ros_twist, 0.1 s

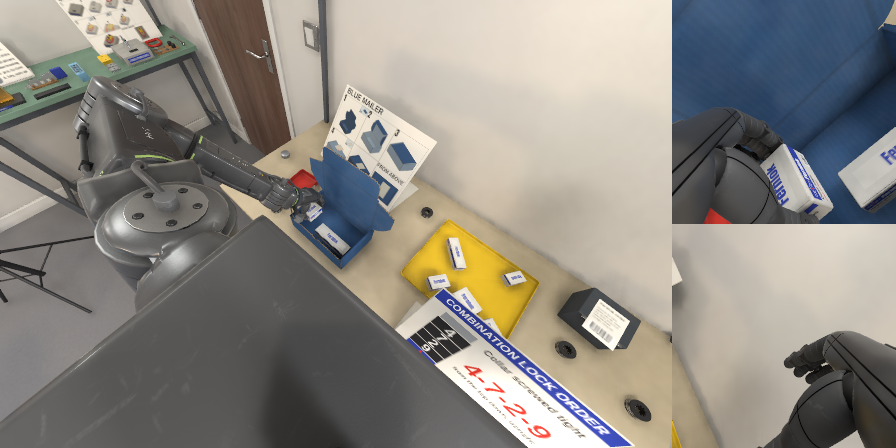R 521 -279 1306, 29 18 -94, 81 47 34, 81, tips 13 -10 103, 18 89 104, 3 90 105, -11 90 102, -24 88 86. L 358 376 970, 0 -1 -100, -100 6 0, 50, tips 13 -7 105, 18 -70 105, 4 -70 106, -10 -70 102, -23 -74 92. Base. Head 42 60. Camera 102 45 1599, 37 33 -87, 67 -75 0

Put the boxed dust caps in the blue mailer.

right_twist: {linear: {x: 0.000, y: 0.000, z: 0.000}, angular: {x: 0.00, y: 0.00, z: 0.00}}
right_gripper: {position: 0.081}
right_thumb: {thumb_x: 0.000, thumb_y: 0.000, thumb_z: 0.000}
right_index: {index_x: 0.000, index_y: 0.000, index_z: 0.000}
right_middle: {middle_x: 0.000, middle_y: 0.000, middle_z: 0.000}
right_ring: {ring_x: 0.000, ring_y: 0.000, ring_z: 0.000}
right_little: {little_x: 0.000, little_y: 0.000, little_z: 0.000}
left_twist: {linear: {x: 0.008, y: 0.003, z: -0.028}, angular: {x: -0.03, y: 0.03, z: 0.00}}
left_gripper: {position: 0.035}
left_thumb: {thumb_x: 0.000, thumb_y: 0.000, thumb_z: 0.000}
left_index: {index_x: 0.000, index_y: 0.000, index_z: 0.000}
left_middle: {middle_x: 0.000, middle_y: 0.000, middle_z: 0.000}
left_ring: {ring_x: 0.000, ring_y: 0.000, ring_z: 0.000}
left_little: {little_x: 0.000, little_y: 0.000, little_z: 0.000}
cmd_vel: {linear: {x: 0.000, y: 0.000}, angular: {z: 0.00}}
head: {pan: 0.00, tilt: 0.00}
